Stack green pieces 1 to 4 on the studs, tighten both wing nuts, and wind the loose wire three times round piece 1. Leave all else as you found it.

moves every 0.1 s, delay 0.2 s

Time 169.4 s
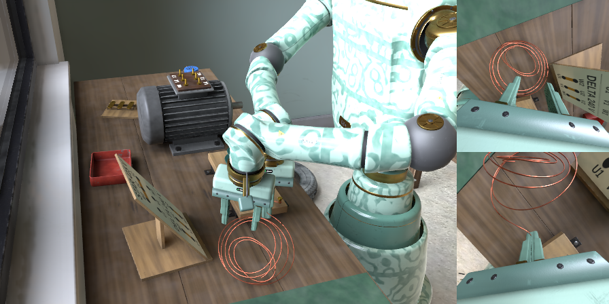C530 R522669469497597476401501517000e527605554 L506654442495598517403491523050e580592417

hold
hold
hold
hold
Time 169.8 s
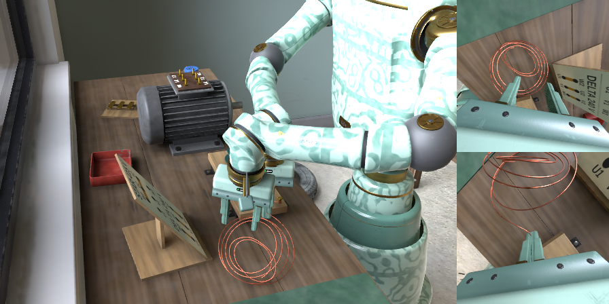C530 R522669469497597476401502517000e527605554 L506654442495598517403491523050e580592417

hold
hold
hold
L499500501500502499504
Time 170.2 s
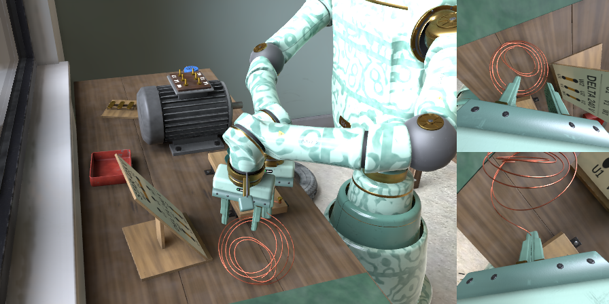C530 R522669469497597476401502517000e527605554 L506654442495598517403491523050e580592417

L497501502501505499500
L494501505502510498500
L492502507502514497500
L491502508502517497500
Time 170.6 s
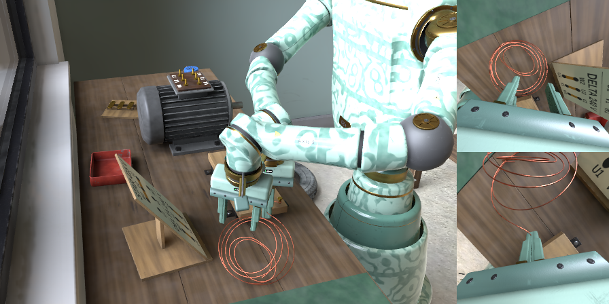C530 R522669469497597476401501517000e527605554 L505654444498598518405493531054e577593419

L491502507503517497500
L491501507503517497500
L491501507502516497500
L493501505501512498500
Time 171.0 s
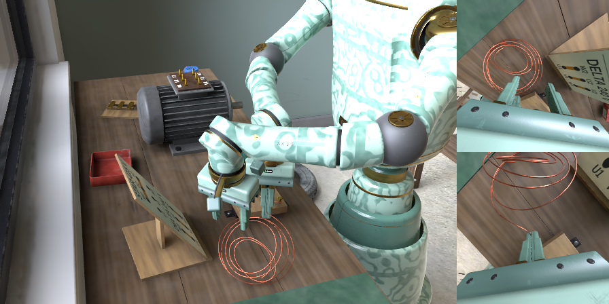C530 R522669469497597476401501517000e527605554 L501655447508597522416495553054e568594425

L496501503501507499500
hold
L500500500500501500500
hold
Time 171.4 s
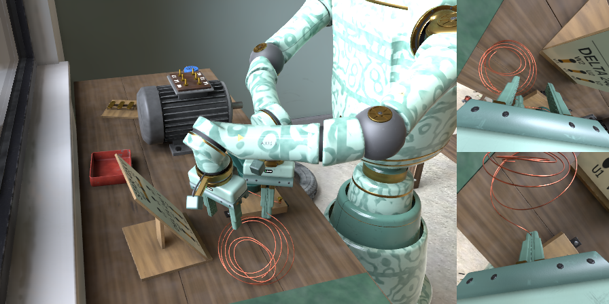C530 R522669469497597476401501517000e527605554 L499655449513597522423496563054e563594429

hold
hold
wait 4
L502502502500502501484
L505505503499504502500
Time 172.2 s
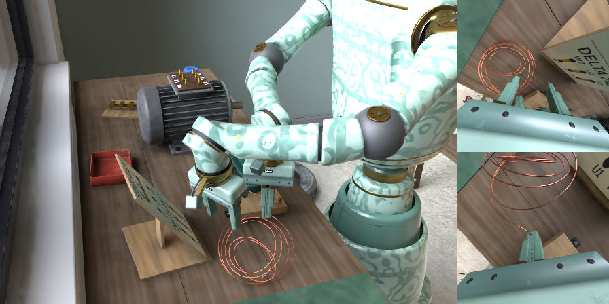C530 R522669469497597476401502517000e527605554 L499655448513597522423496564054e563594429

L507509505498507503500
L508513506498508503500
L507517505499506502500
L505519504500504501500
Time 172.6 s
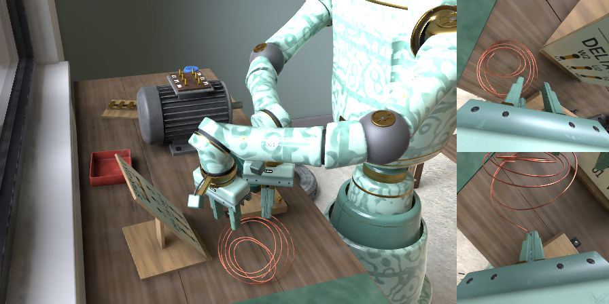C530 R522669469497597476401502517000e527605554 L501659451512598518429495570038e566597428

L502517503500502501500
L502514502500501501500
L501508501
hold
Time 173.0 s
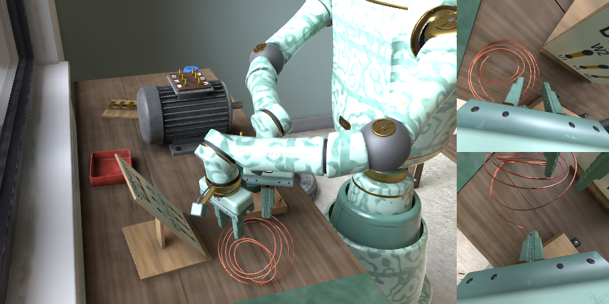C530 R522669469497597476401502517000e527605554 L502667452511598518432494573038e567601429

hold
L501499500500500500462
hold
hold
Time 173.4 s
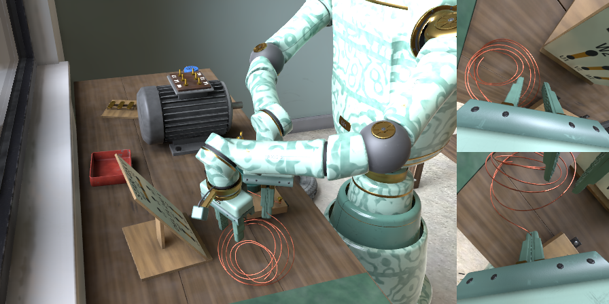C530 R522669469497597476401502517000e527605554 L502667452511598518432494573028e567601429

L500500499
hold
hold
hold
hold
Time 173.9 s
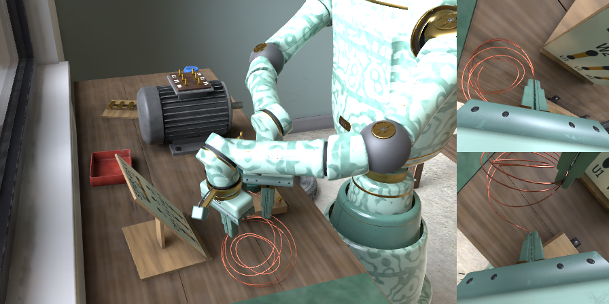C530 R522669469497597476401502517000e527605554 L502667452511598518432494573001e567601429

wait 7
L501492496499499501500
L501485492499497501500
R501499498499501500500 L502476487499494502500
R500499498 L504471485499492502500
R499499499499502499500 L505467483498490503500
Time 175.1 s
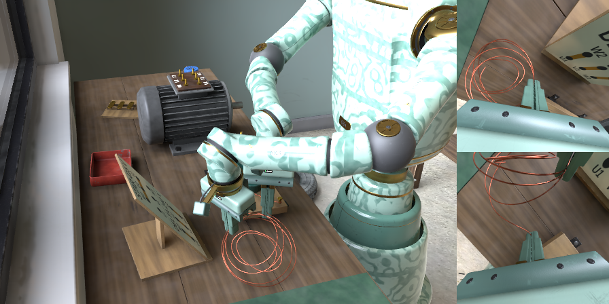C530 R522669469497597476401502517000e527605554 L503662449508598517429494570001e569598426

R498499499 L507468482498490503500
R497499499500504499500 L509469481498489502500
R495500499500505498500 L512471481499488502500
R493500499501507497500 L513471482499487502500
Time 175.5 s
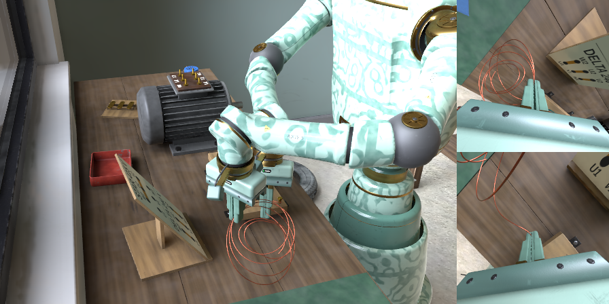C530 R521669469498597477402503520000e527605554 L505648441502599514419493559001e576591419

R491500500501509497500 L513472485499487502500
R486499501501512496500 L510475492500488501500
R482500503501515495500 L507480498501490499500
R479500505501517495500 L504485502501493498500
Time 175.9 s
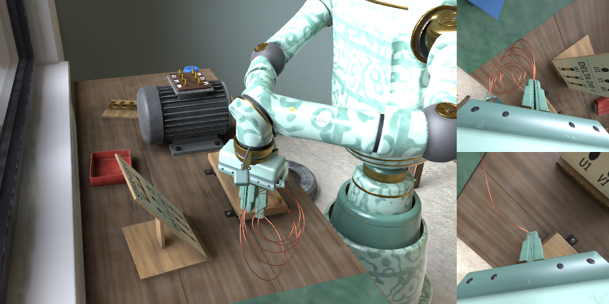C530 R517669470499598479406507533000e527604552 L510636435495599513410490542001e584585413

R478500507502517495500 L502489504500495499500
R478499510502517496500 L501490505500495499500
R477499512502516496500 L500490506500495499500e498491500
R476500515502514496500 L499491509501495499500
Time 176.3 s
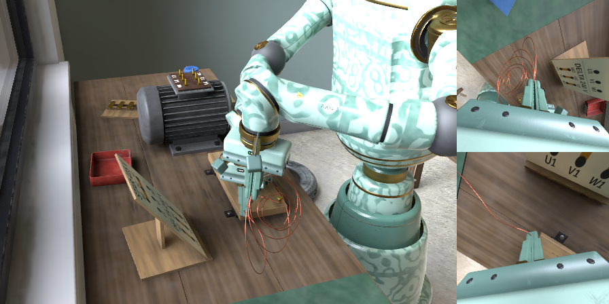C530 R509669473502598481417512555000e527603552 L511631436496599513406492534001e584582413

R478500518502512496500 L497491513501494499500
R479500521502510497500 L496492517501493499500
R481500524502508497500 L494492520500493499500
R485499526502507497500 L494493522500494499500
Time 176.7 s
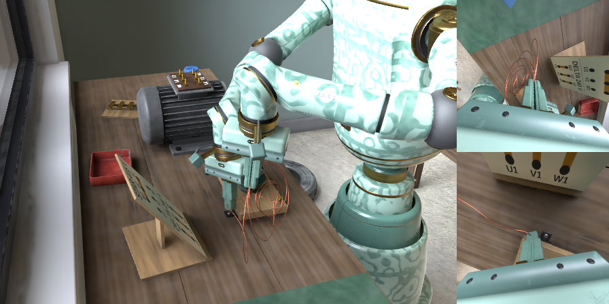C530 R500669480504599484429514569000e524602555 L510627441496599514403492525001e582579413

R489500527503508497500 L494493522501494499500
R492500527503508497500 L495494520501495499500
R495500527503508497500 L496495518500495499500
R498500526502509496500e488501524 L496496516500495499500
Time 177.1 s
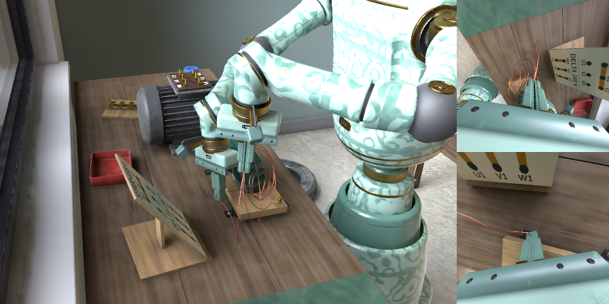C530 R495669490507599487438515577000e519604564 L508625451496599514402494516001e577577416

R500500524502509496500e489500523 L496496514500496499500
R501499519502507497500 L497497510
R502499514502505498500 L499499506500499500500
R500500509501503499500 L500499503
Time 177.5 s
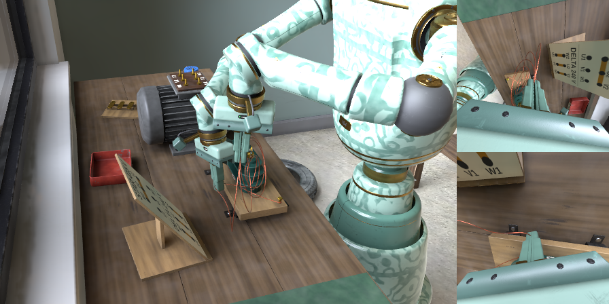C530 R495669499511599488448516584000e515604573 L506623456496599513401495511001e573576418

R499500505501501499500 L500499501
hold
hold
hold
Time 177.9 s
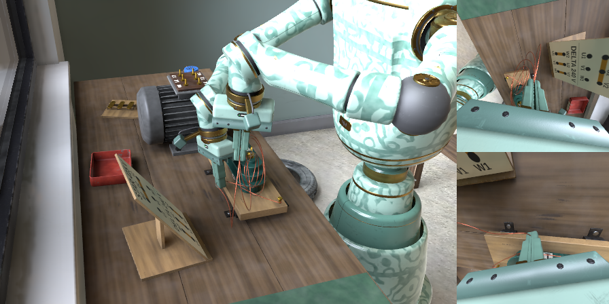C530 R496669501513599489451516586000e514604575 L506623457496599513401495510001e573576418

hold
R498499502500501501520
R499500502500502500500
R501500500500502500500
R502499499501502500500
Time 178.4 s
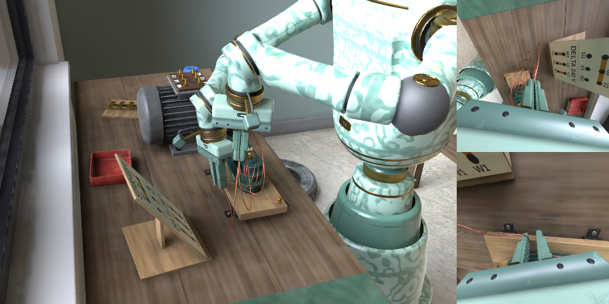C530 R496669501512599489452516586020e514604575 L506623457496599513401495510001e573576418

hold
hold
R500494501
R499488502
